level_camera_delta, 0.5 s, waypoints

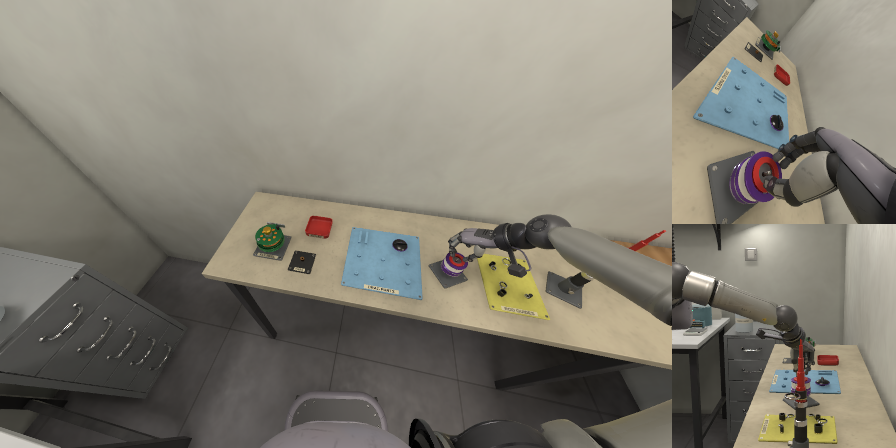R 342 523 341, 0 100 0, -72 -1 69, 19, tips 13 24 104, 20 56 105, 5 57 105, -8 34 55. Base. Camera 621, 0 75 66, 100 0 0

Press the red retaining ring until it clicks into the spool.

R500508500500500500504t500497501i500501500m500501500r500500500 B500500500
